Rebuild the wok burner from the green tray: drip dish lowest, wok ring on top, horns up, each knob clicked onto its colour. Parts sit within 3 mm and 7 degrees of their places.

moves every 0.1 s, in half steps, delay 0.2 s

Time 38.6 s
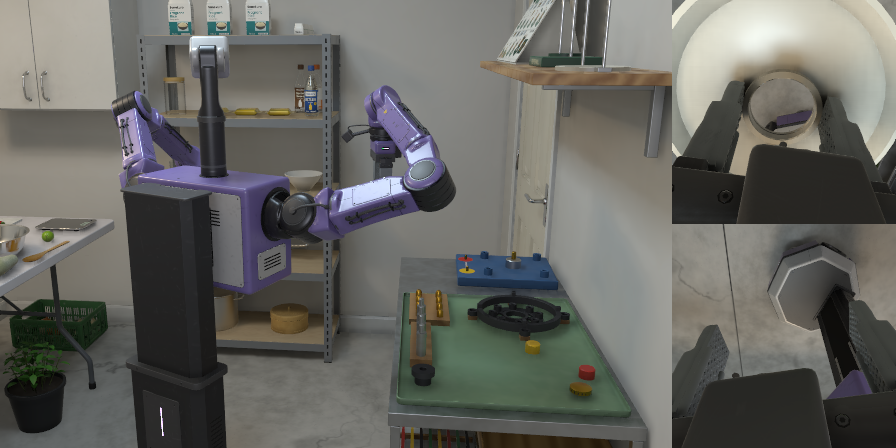C514 R536589674500600500509500400094e556569600 L390642810503598517599500486059e365543734

B571500499
B571500499
B569500499
B566500500
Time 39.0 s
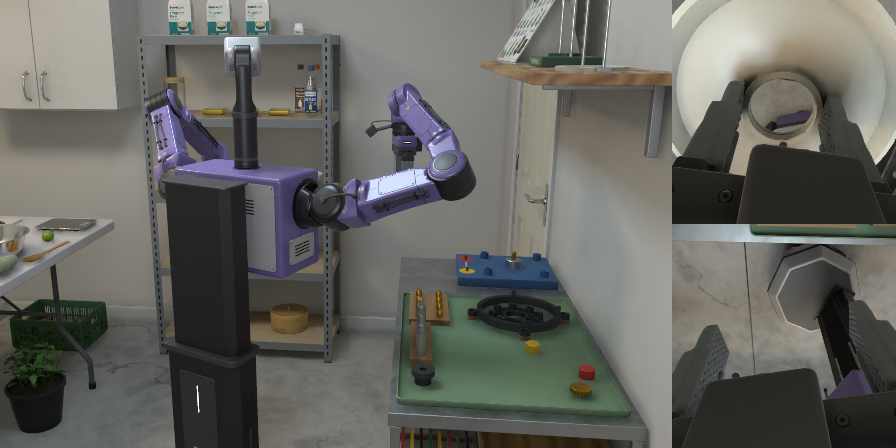C514 R552589700500600500509500400094e572569626 L406642836503598517599500486059e381543760

B562500500
B558500500
B553500500
B547500500
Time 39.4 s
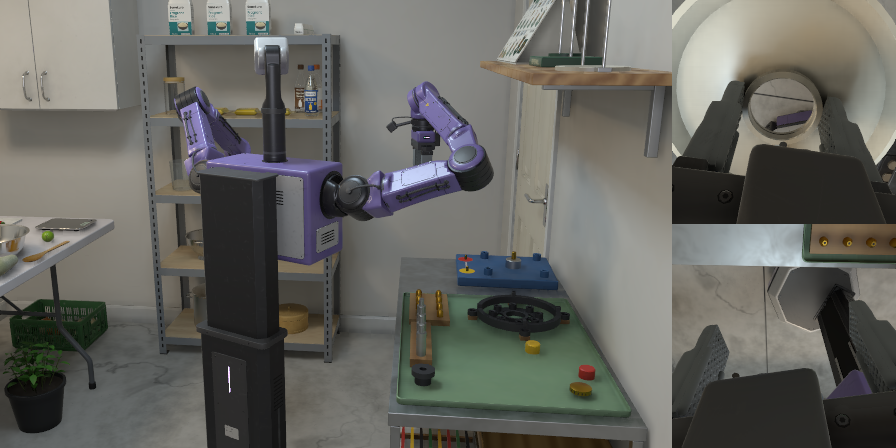C514 R568589725500600500508500400094e587569651 L421643862503598517599500486059e396543785

B541500499
B534500499
B526500500
B518500500
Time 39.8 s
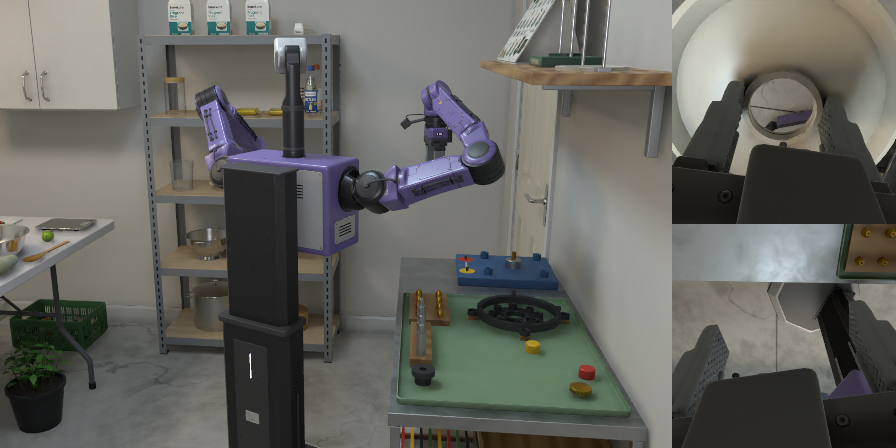C514 R579589743500600500508500400094e598569669 L433643880503598517599500486059e407543803

B511500500
B504500499
B500500495
B499500489
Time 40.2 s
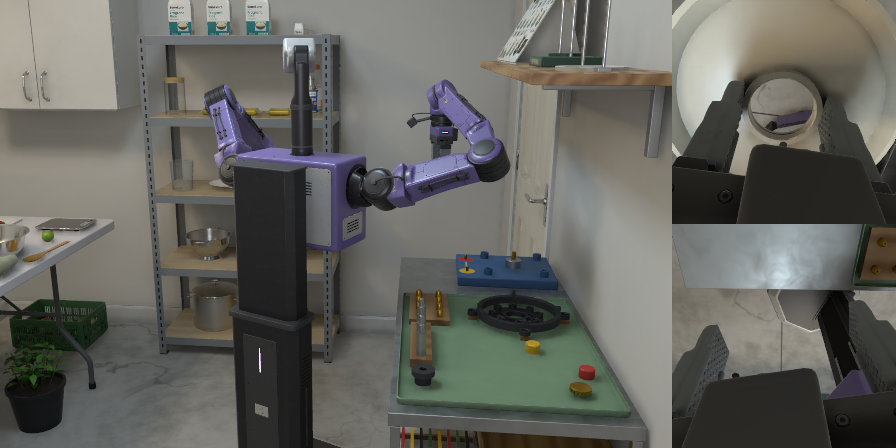C514 R583589750500600500508500400094e602569676 L437643887503598517599500486059e411543811

B500500481
B500500474
R504500499 L504498502 B500500467
L504498499 B500500461
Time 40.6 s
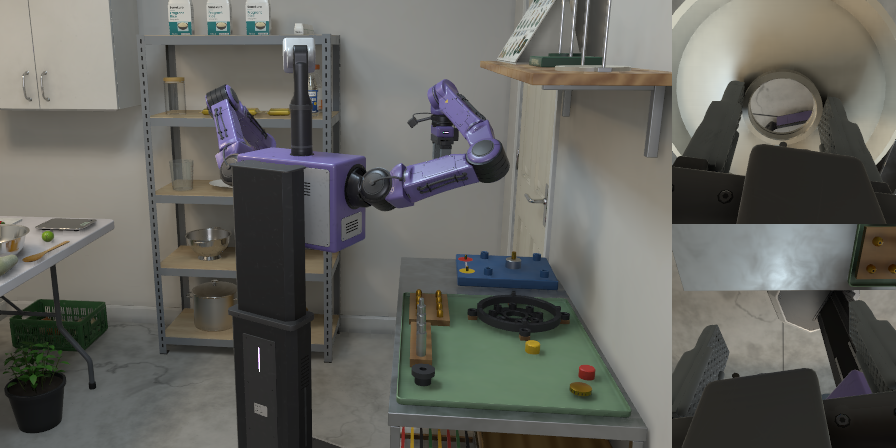C514 R583589746500600500505500400094e601569672 L442642888504598517598500483059e414543813

B500500455
R499500496 B500500450
B500500445
B500500439
